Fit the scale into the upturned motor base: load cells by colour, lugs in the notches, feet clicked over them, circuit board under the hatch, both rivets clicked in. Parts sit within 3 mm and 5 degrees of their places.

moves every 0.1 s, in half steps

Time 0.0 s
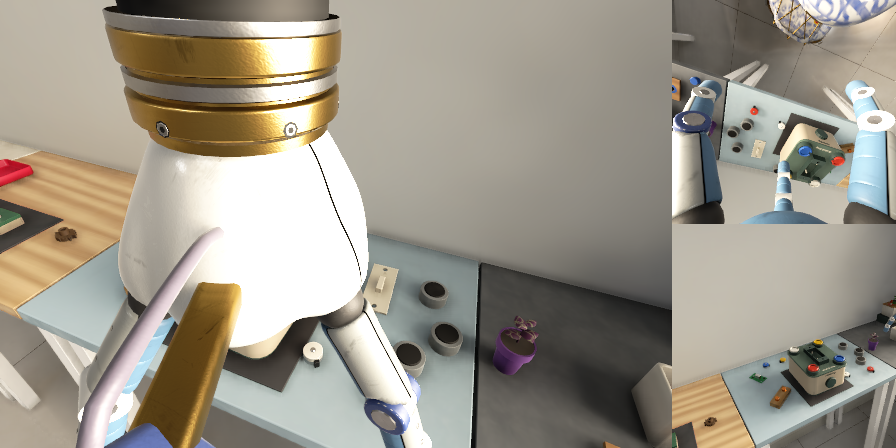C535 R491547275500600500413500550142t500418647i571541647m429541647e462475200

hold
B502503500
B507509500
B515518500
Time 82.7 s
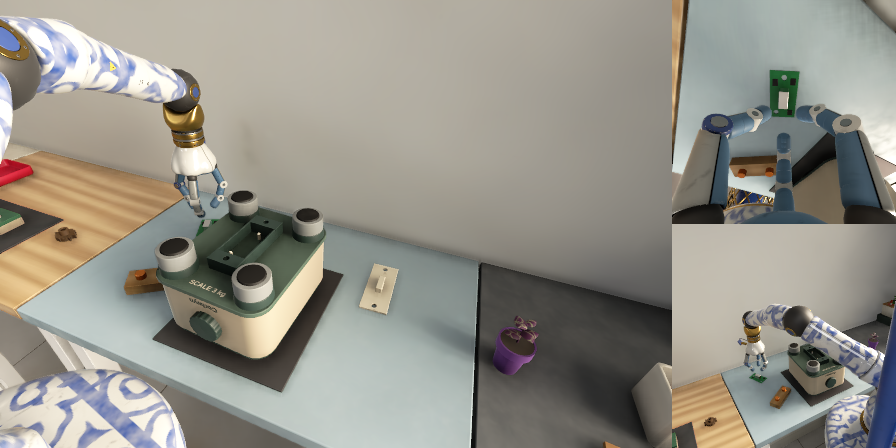C535 R426608414500600499593500464034t500475647i521512646m478512646e412521339

R500520500502510500500
hold
hold
hold
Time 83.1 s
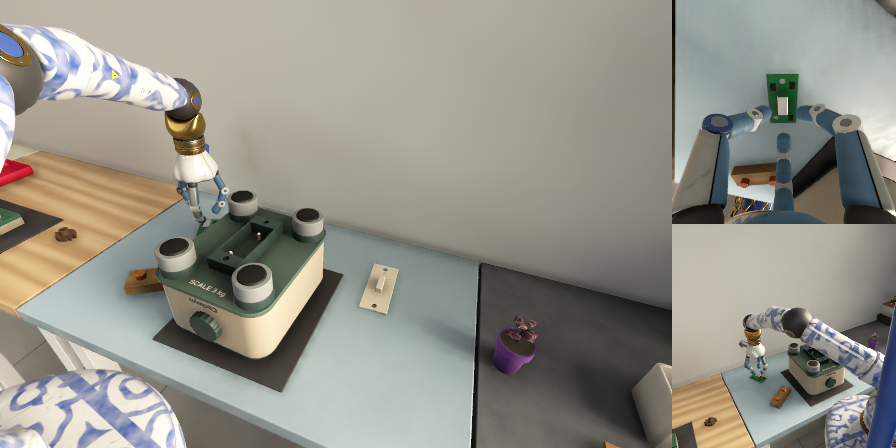C535 R426611415500600500591500459034t500475647i521512646m478512646e411522339

R500512498
R498524498
R498528500
R500526500e492516505
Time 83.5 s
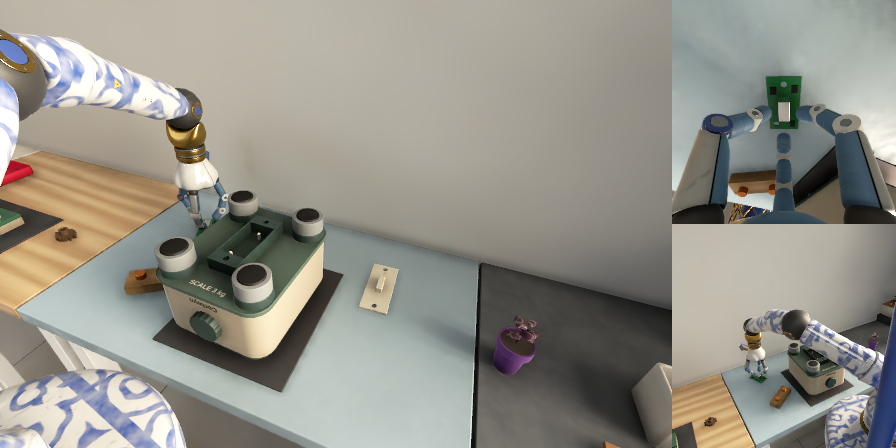C535 R426616414500600500591500460034t500475647i521512646m478512646e411523340

R500524498
R500520498
R502510500
hold
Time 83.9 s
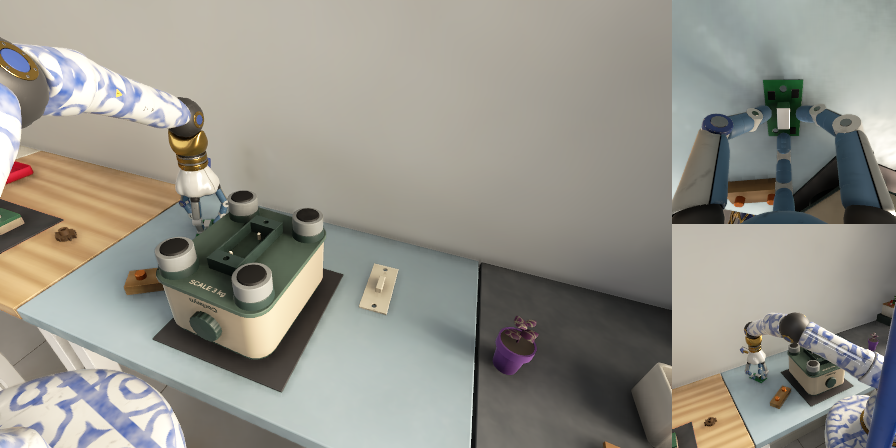C535 R426619414500600500591500460034t500475647i521512646m478512646e410526341

hold
Rt500504500i498499500m502499500
Rt500506500i496498500m507496500
Rt500506500m504498500
Rt500506500i496498500m504498500
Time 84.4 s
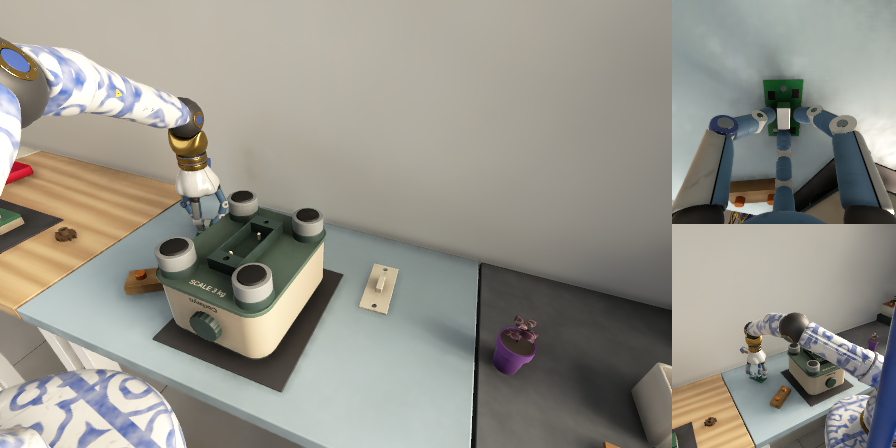C535 R426619414500600500591500460025t500481647i518511646m483510647e410526341

Rt500505500i496498500m504498500
Ri496498500m504498500
Rt500502499i498499499m502499499
Rt500506497i494496497m506497497
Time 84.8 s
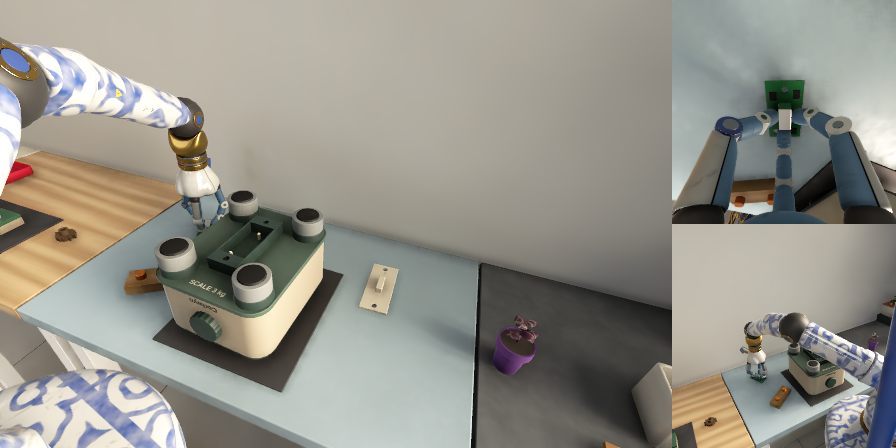C535 R426619414500600500591500460017t500485647i515509646m486508646e410526341

Rt500508496i491495495m509495495
Rt500506498i493496497m507496497
Ri493496497
Ri493495497
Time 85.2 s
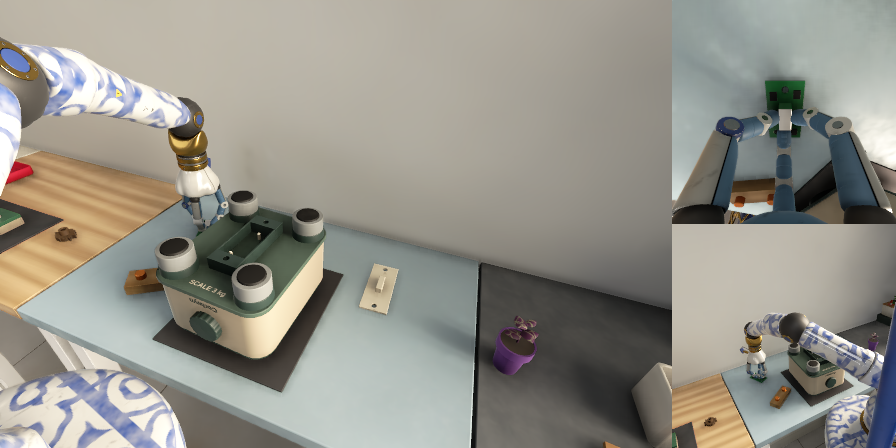C535 R426619414500600500591500460015t500486646i514509646m487508646e410526341

hold
R500498500i494496497m505497497
R500490500
R500478500500502500500m505497498
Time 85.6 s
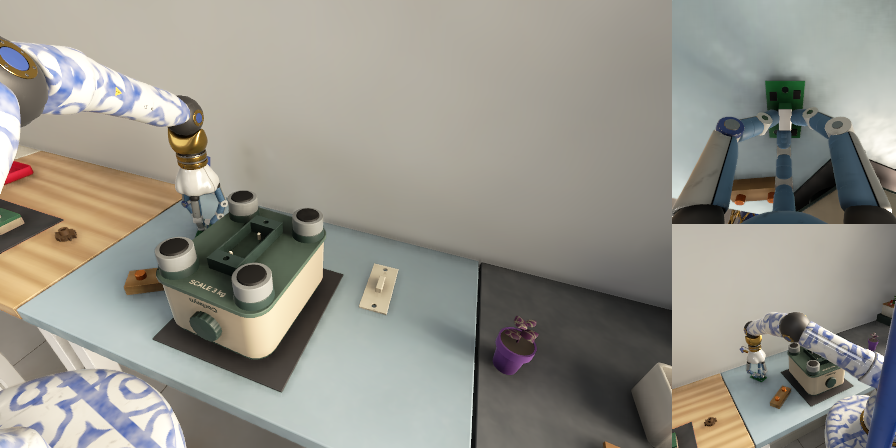C535 R426618414500600500591500459015t500486646i514509646m487507646e410525341

R500458498500506500500i495496497
R502438496500510500500
R507420490500514500500
R511408483500514500500
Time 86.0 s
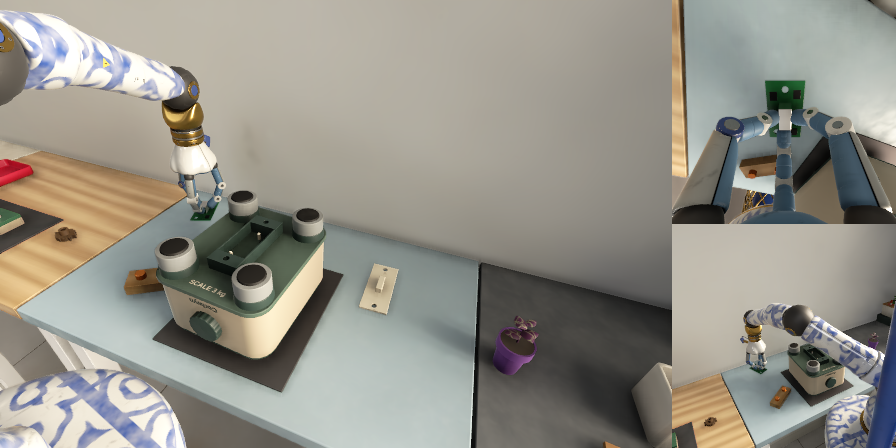C535 R427603413500600500588500452015t500486646i514509646m487508646e410519337

R518404473500514500500
R523406464500512500500
R532416454498512500500
R536424445498514500500
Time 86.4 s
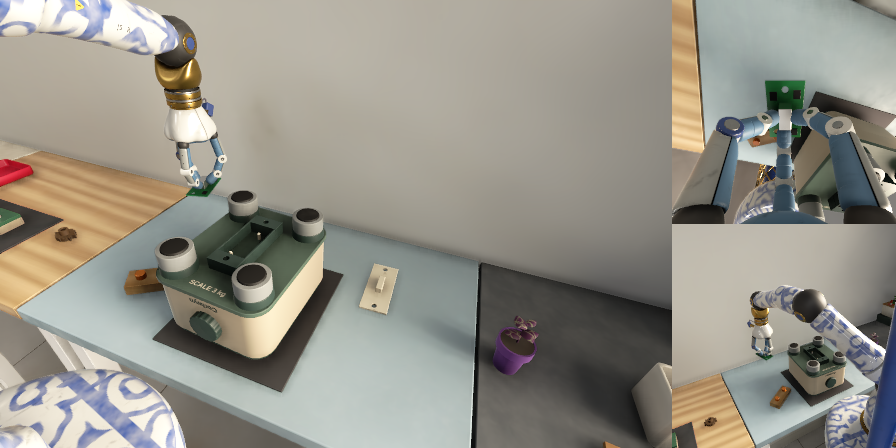C535 R433583404500600501582501443015t500486646i514509646m487508646e411505328

R543434435498514500500
R550446428498514500500
R552458424498514500500e508452442
R554466420498512498500
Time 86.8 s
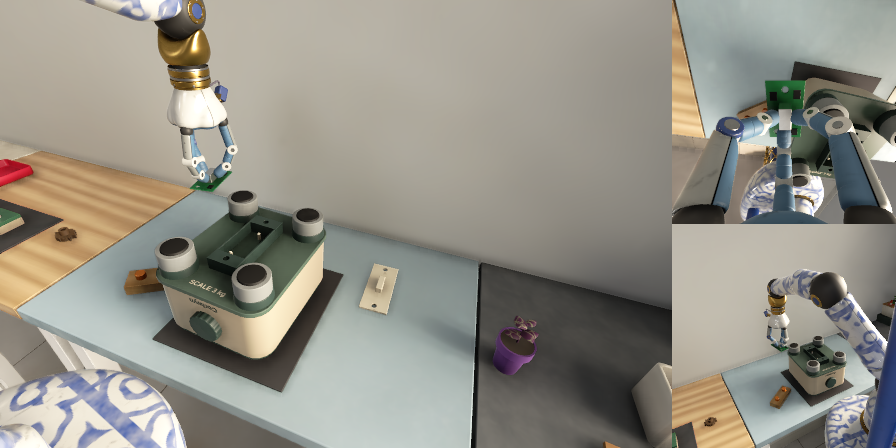C535 R444572388500600501576501435015t500486646i514509646m487508646e414493316

R554474416498512498500
R556480416498514500500
R557486414498514500500
R556494416498512500500
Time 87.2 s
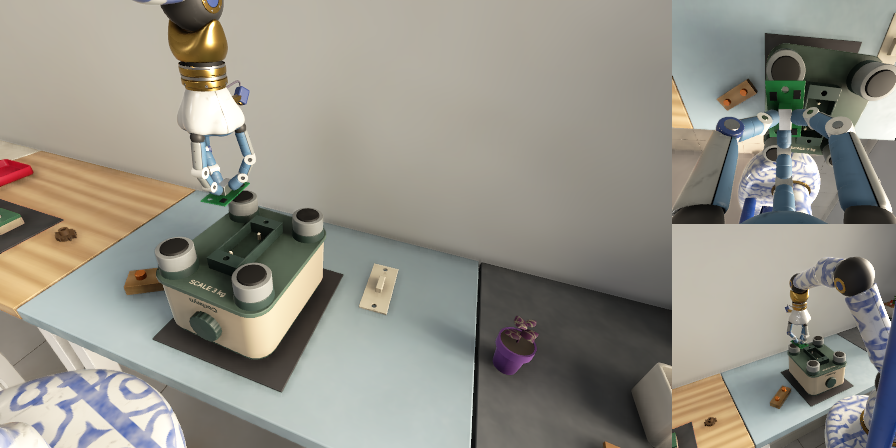C535 R456568369500600501569501427015t500486646i514509646m487508646e420483301

R552502422498512500500
R545508433498514498500
R529518456498514498500
R516524477498512500500
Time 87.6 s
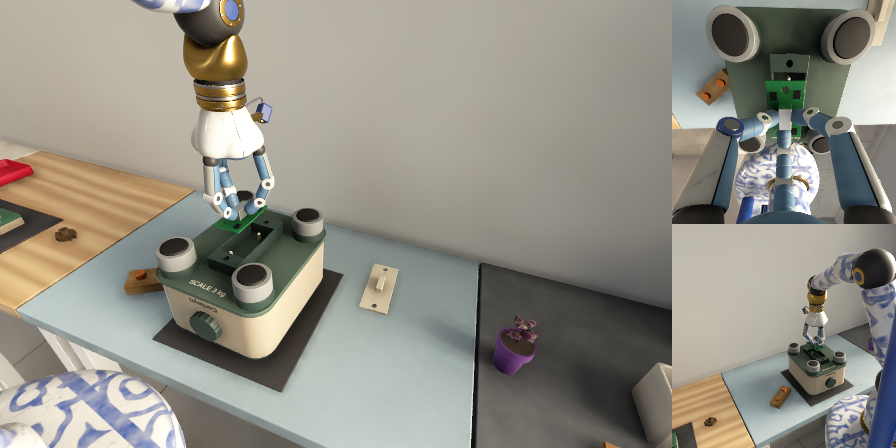C535 R464571357500600501561501421015t500486646i514509646m487508646e425479292

R507516492498508500500
hold
hold
hold
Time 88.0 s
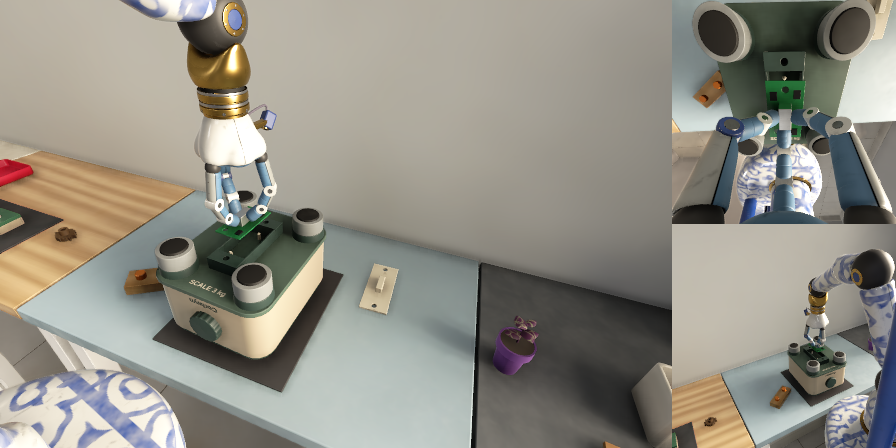C535 R465572356500600500559500419015t500486646i514509646m487508646e425479293

R500514502
R500528502500498500500
R502532502
R502530500500498500500
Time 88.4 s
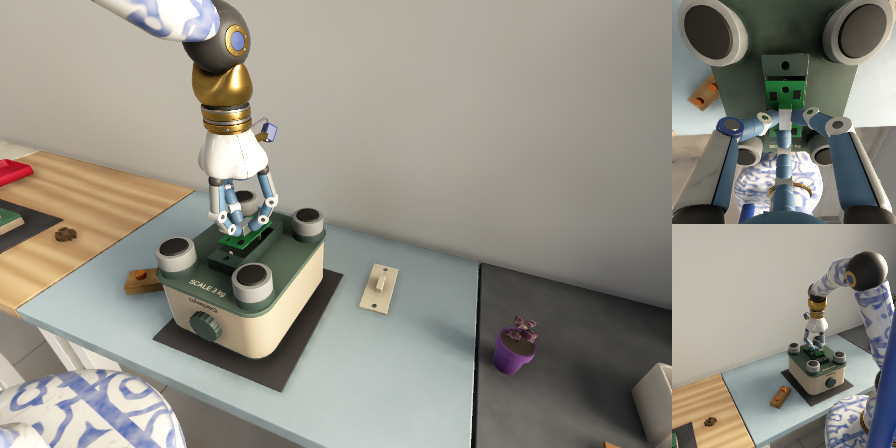C535 R465578357500600500560500420015t500486646i514509646m487508646e424480296

R500524500
R500516500
R500512500
R500512500
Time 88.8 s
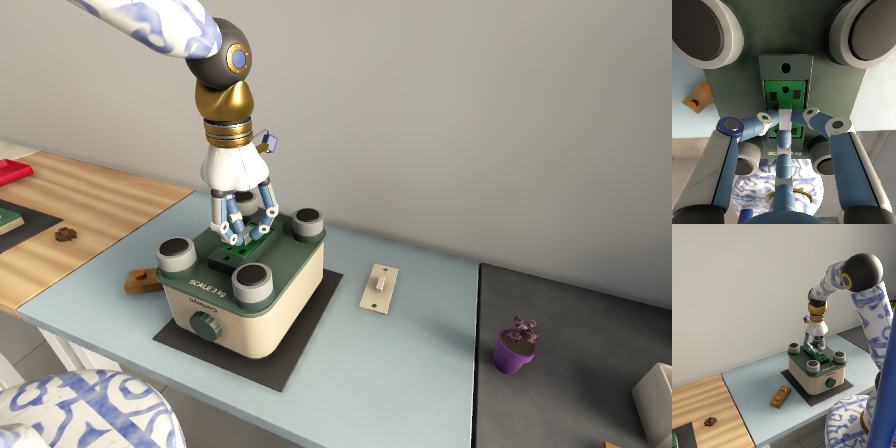C535 R465582357500600500560500420015t500486646i514509646m487508646e423481298

R500510500
R500508500t500504498i496497498m504499498
Rt500501499i499499499m501500499
R500502500t500499500i501500500m499500500
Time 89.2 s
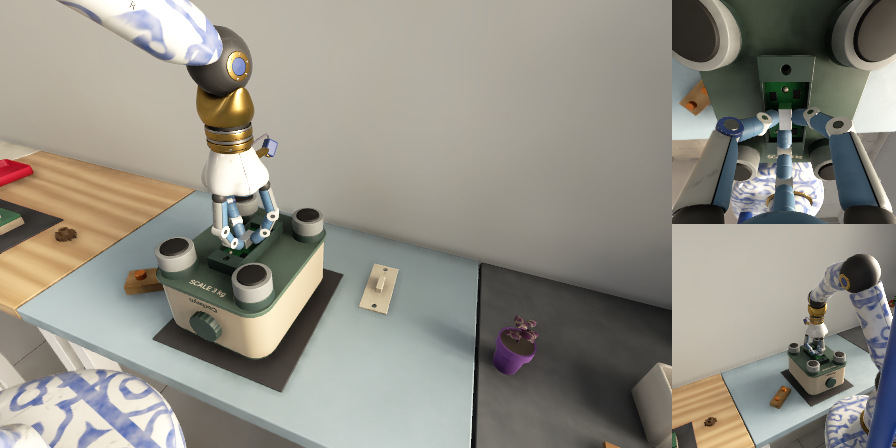C535 R465584357500600500560500420016t500486646i515509646m487508646e423482299

Rt500499500i501501500m499500500
Rt500498500i501501500m498501500
Rt500497500i502501500m498501500
Rt500495500i503502500m497502500
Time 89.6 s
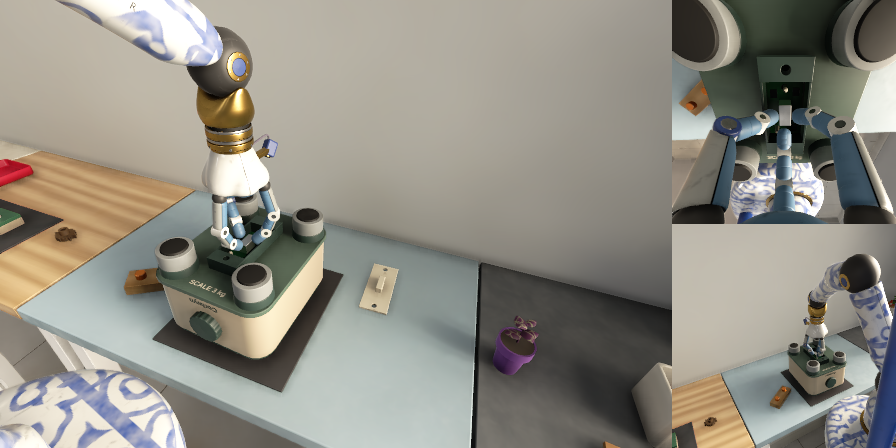C535 R465584357500600500560500420020t500484646i517510646m485509646e423482299

Ri502501500
Rt500495501i501500500m498501500
hold
R500500500t500495501
hold
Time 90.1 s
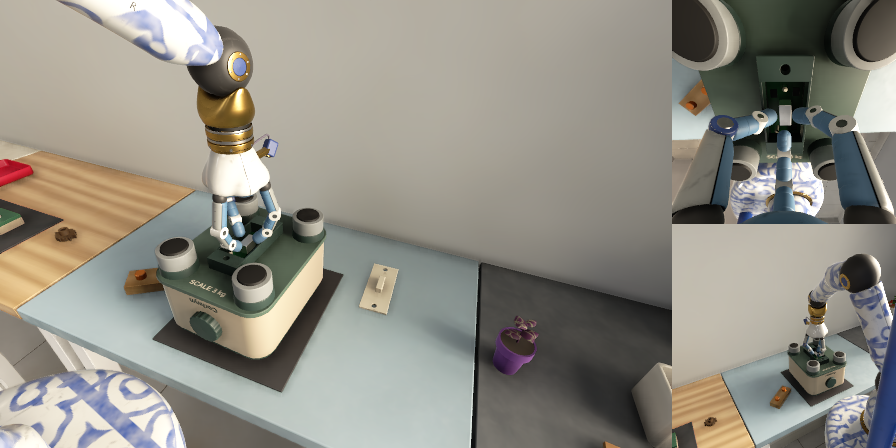C535 R465584357500600500560500420023t500482645i517510646m482510646e423482299

Rt500495502
Rt500495502i501501500
hold
Rt500494502
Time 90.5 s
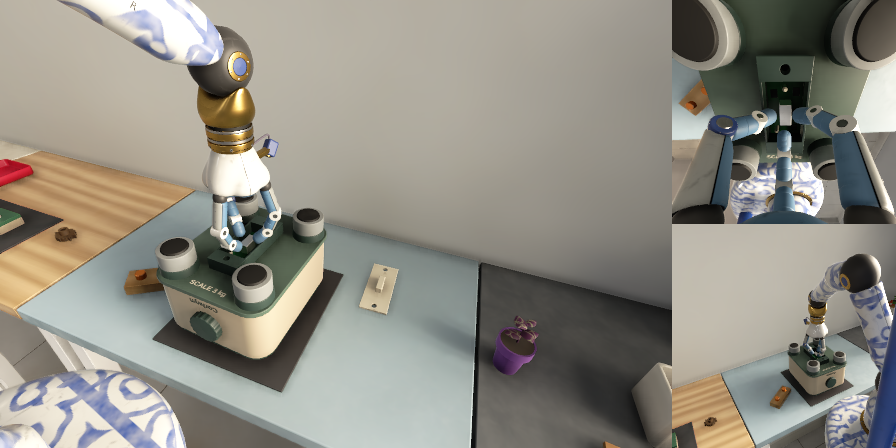C535 R465583357500600500560500420024t500482645i518510646m482510646e423482299

Rt500494503
Ri500501501
hold
hold
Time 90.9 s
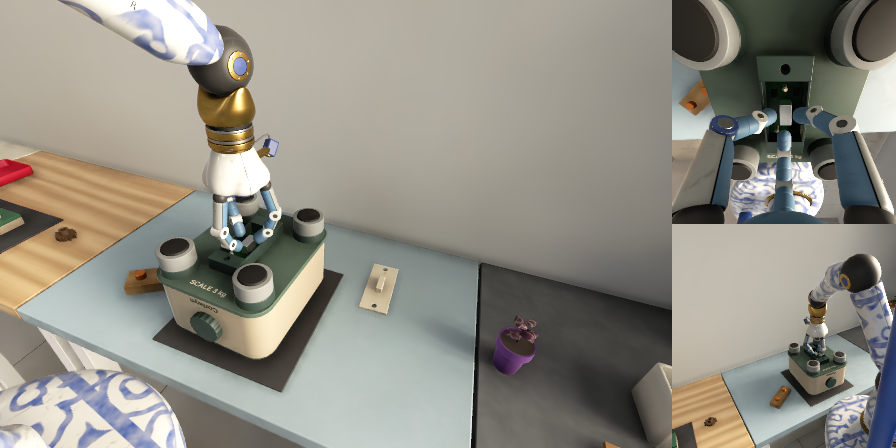C535 R465583357500600500560500420024t500482646i518511646m482510646e423482299

Rt500493503
hold
hold
Rt500492502
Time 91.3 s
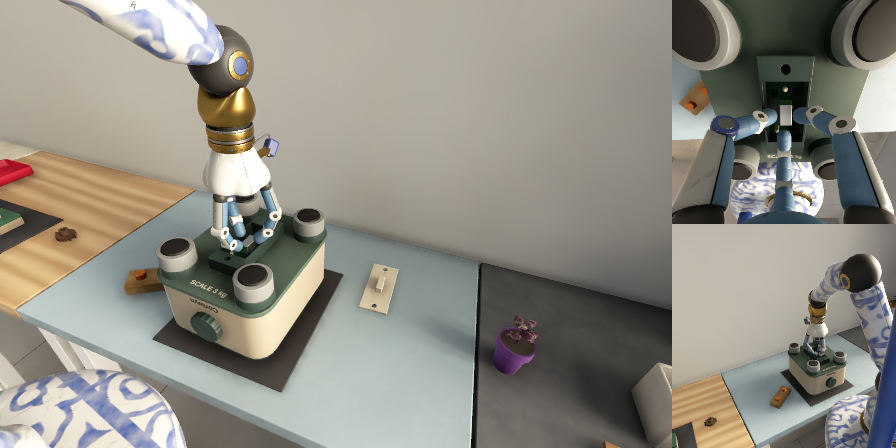C535 R466583357500600500560500420024t500482646i517511646m482510646e423482299

hold
hold
Rt500491503i500500499
hold
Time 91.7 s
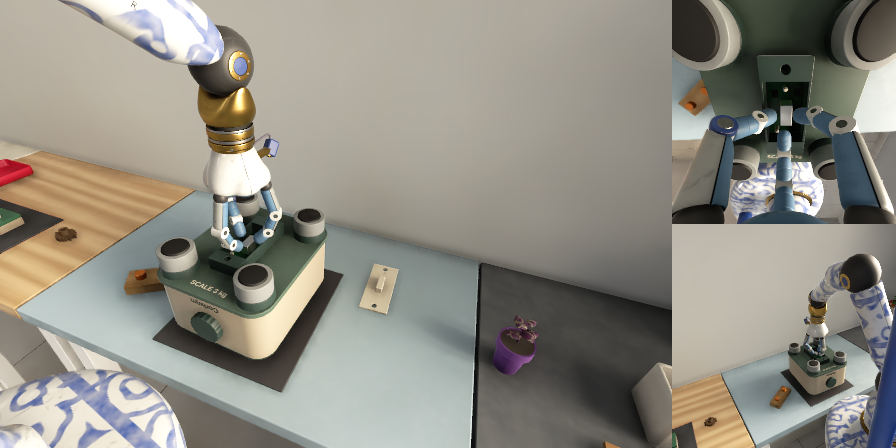C535 R466583357500600500560500420024t500482646i517511646m482510646e423482299

hold
R496492502t500490503
R496478502
R506462502500494500500t500487503i502501501m498501500e501494486
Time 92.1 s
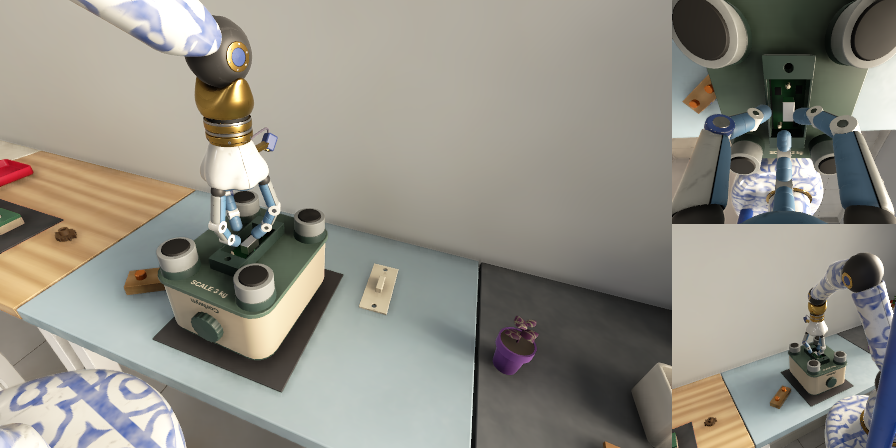C535 R465580357500600500561500421029t500473648i517511645m482510646e424481298

R524446506500488500500t500499499e507494488
R549448512500484500500t500504498i503501501m498501500e513502509
R581464518500484500500t500506498
R599484523500484500500
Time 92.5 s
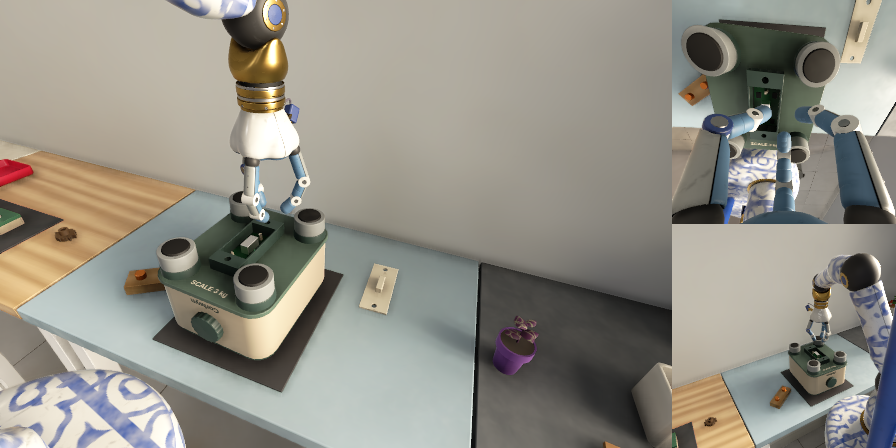C535 R479570360500600500570500428031t500475647i520512646m480511646e426482301

R603500524500482500500
R603512524500482500500
R601520524500482498500
R599532521502482498500
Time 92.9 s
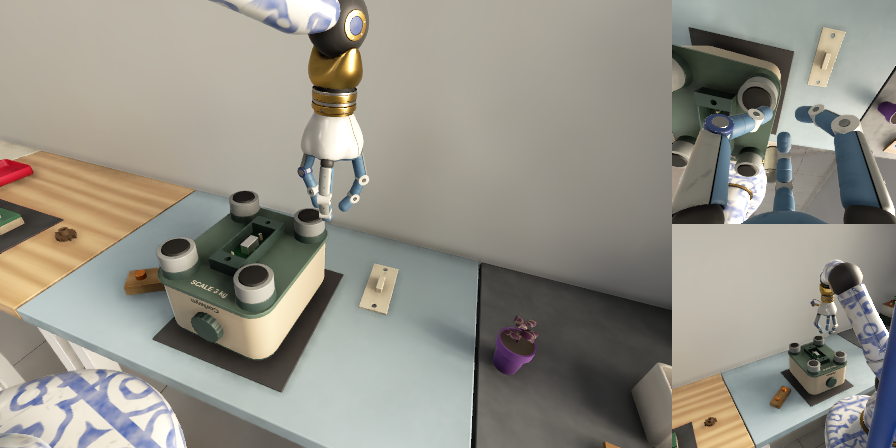C535 R501574366500600499579500439031t500476647i520512646m480511646e438491316

R595542521502484498500
R587556521502484498500
R577570518502482498500
R561582515502482498500
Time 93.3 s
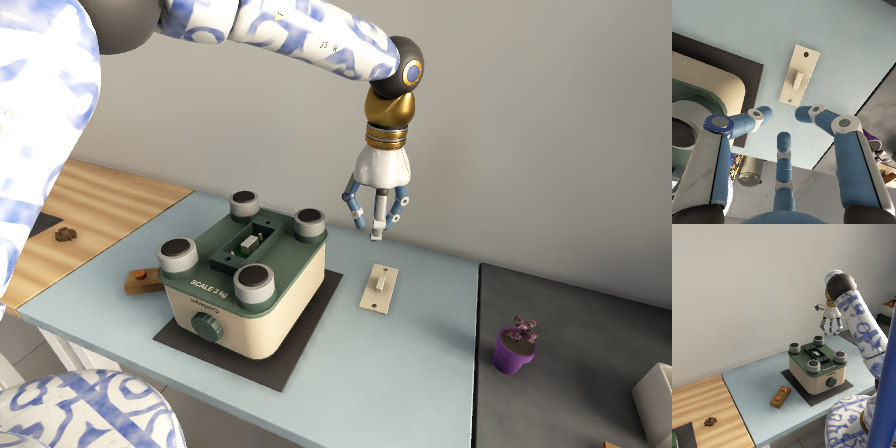C535 R520587370500600500586500450031t500476647i520512646m480511646e453503326

R547592512500484498500
R531592508500484498500
R520586505502482498500
R510568503502482498500e513530515
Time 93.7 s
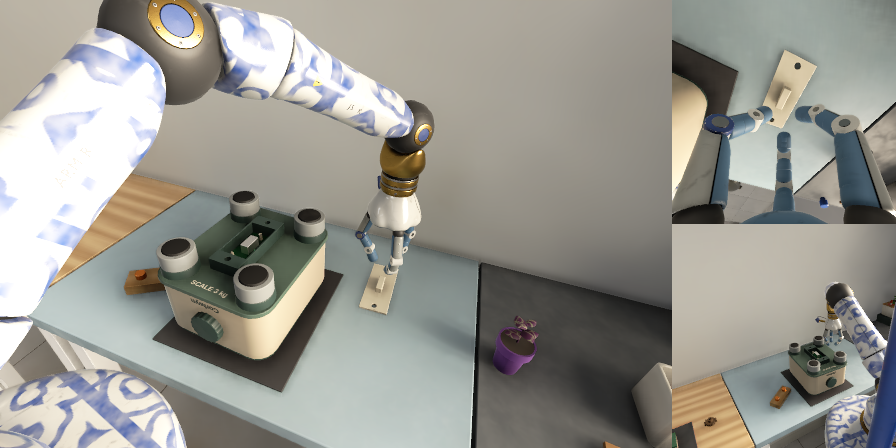C535 R526607371500600500592500462031t500476647i520512646m480511646e462514331

R502548500502482500500e505522512
R500526500500488500500e504510506
R500510500
hold
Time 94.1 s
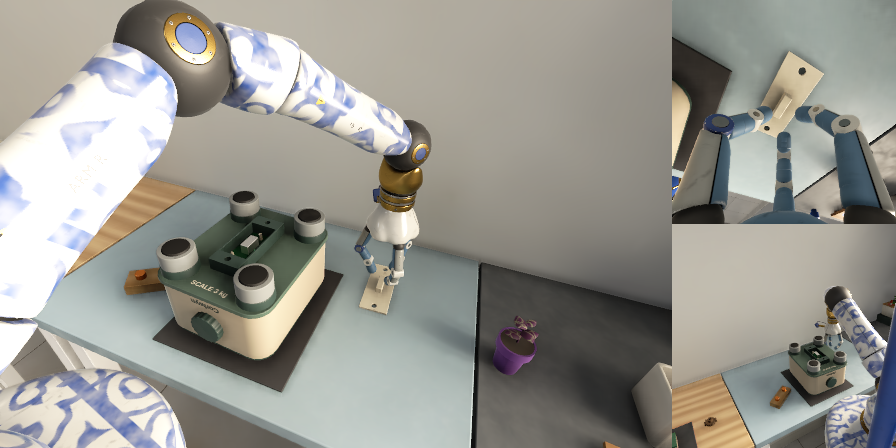C535 R526612372500600500595500468031t500476647i520512646m480511646e463517333

hold
hold
hold
R500510500
R500522502
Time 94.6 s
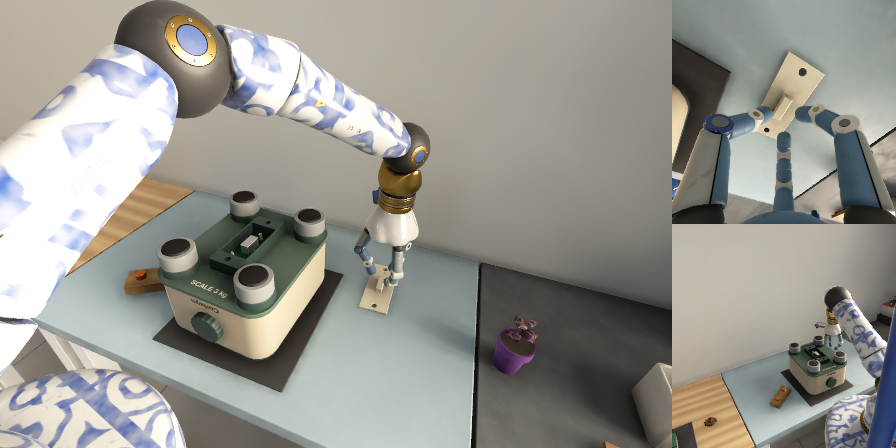C535 R526613372500600500595500468031t500476647i520512646m480511646e463517333

R500526502
R500526502
R500524500
R500520500
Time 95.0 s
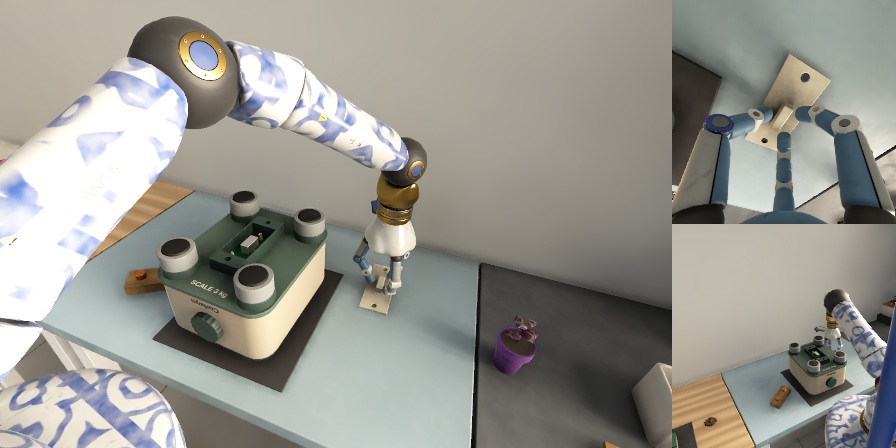C535 R526619372500600499595500468031t500476647i520512646m480511646e464520335

R500510500
hold
hold
Rt500505500i496498500m503498500
hold
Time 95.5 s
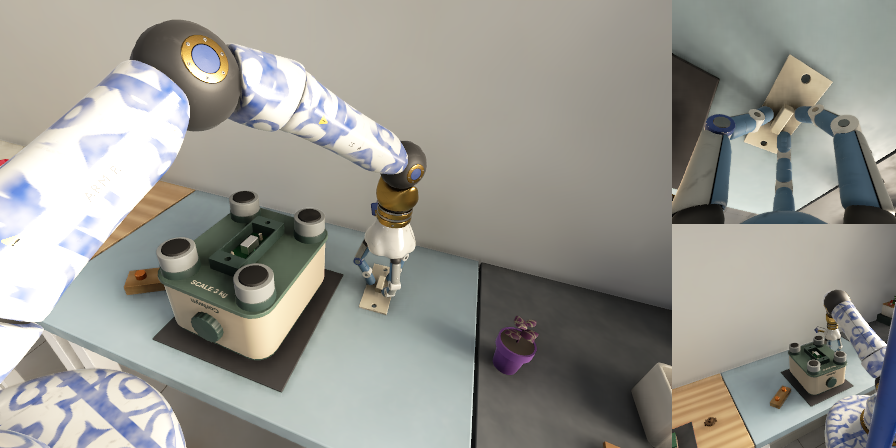C535 R526620372500600500595500468027t500479647i519511647m481511646e464521335

Rt500505500i496498500m503498500
Rt500505500i496498500m503498500
Rt500505500i496498500m503498500
Rt500501500i496498500m504498500
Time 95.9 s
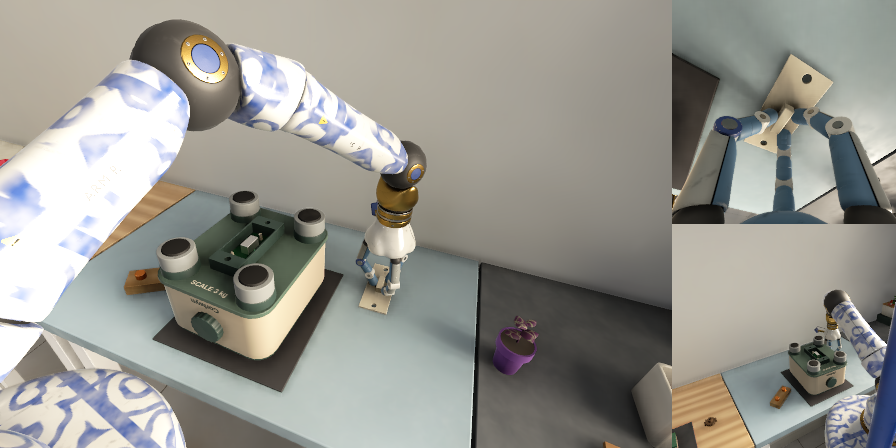C535 R526620372500600500595500468020t500483647i515509647m484509647e464521335

Rt500502499i498498499m502499499
Rt500506497i494496496m506496497
Rt500507497i494496496
Rt500507497i494496497m506496497
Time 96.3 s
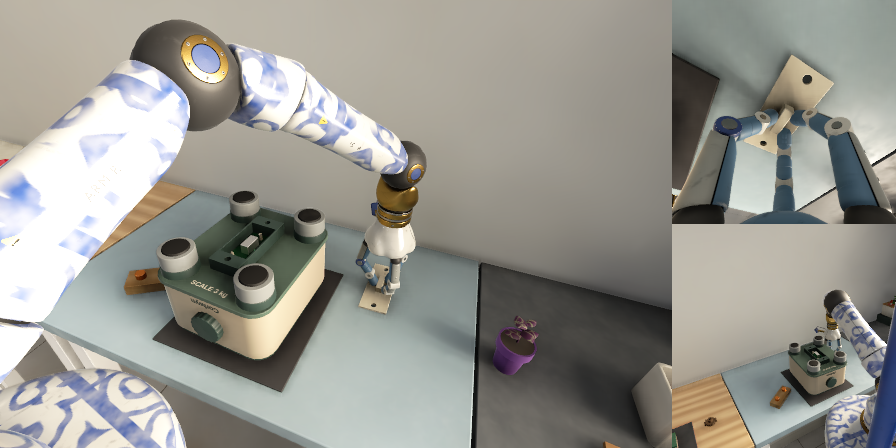C535 R526620372500600500595500468017t500484647i513509646m486509646e464521335

Ri496495498
Rm505496498
Rm504496498
R500494500
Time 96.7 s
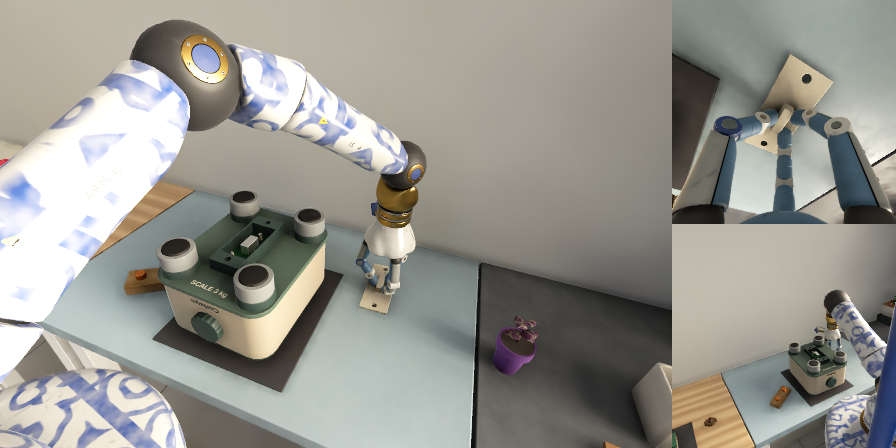C535 R526620372500600500595500468016t500484647i513508646m486509646e464521335

R500486500
R500468500
R498448500
R496430498500502500500
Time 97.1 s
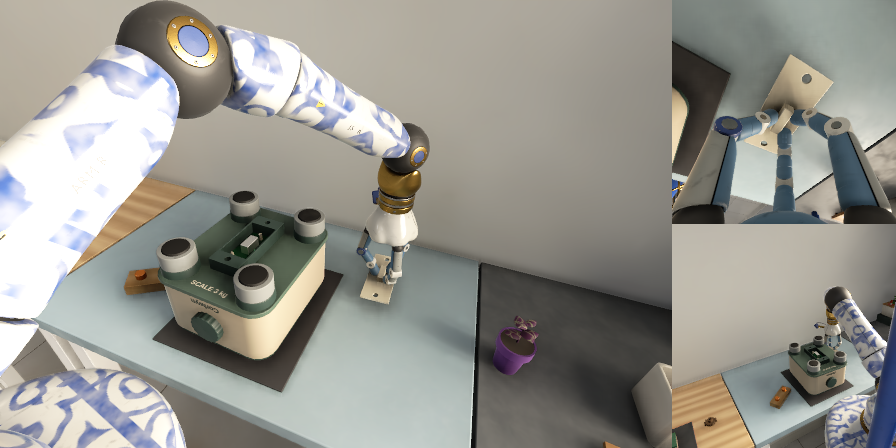C535 R526611372500600500595500468016t500484647i513508646m486509646e463517333

R492416497
R486408497500502500500m503495497
R480408497500502500500
R472412494500504500500
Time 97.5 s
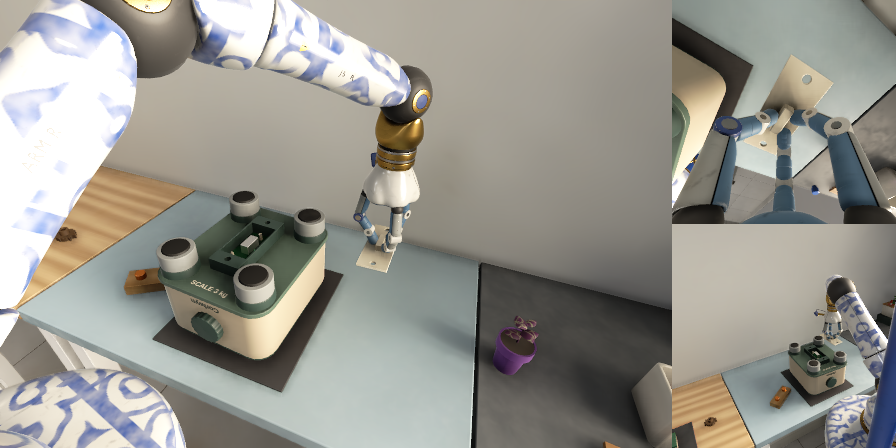C535 R523591371501600500594499466016t500484647i513508646m486508645e458507328

R463416491
R449422488498502502500e454458472
R437432485
R427446482500502500500
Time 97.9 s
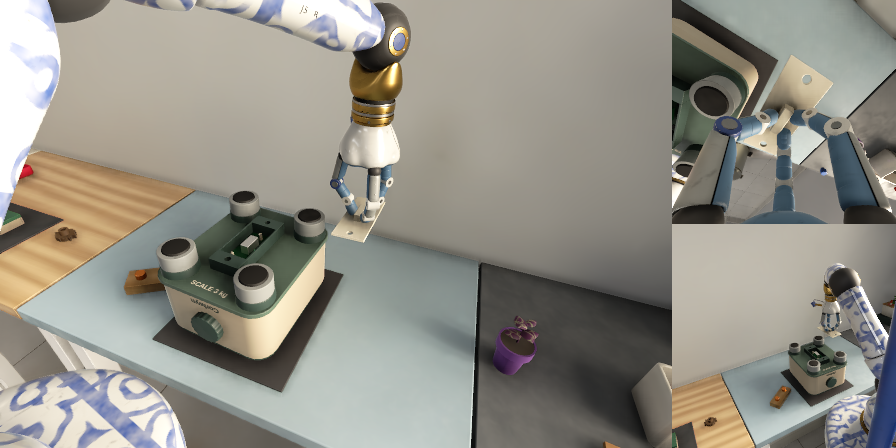C535 R510575368500600500594500465016t500484647i513508646m486508645e448497321

R417462482500504500500
R411476479
R409488479498502502500
R407496479498502502500
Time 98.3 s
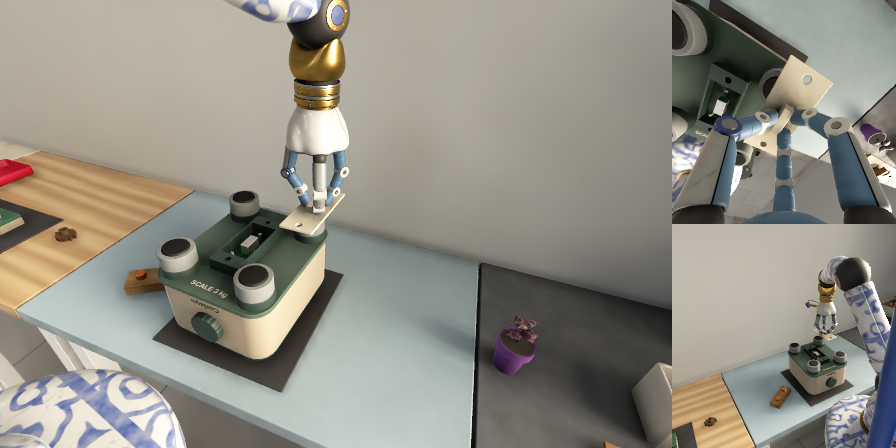C535 R491570363501600501593500463016t500484647i513508646m486508645e436487310

R407498479498504502500
R411500479
R417500482500502500500i497494498m503495499
R433504485500502500500
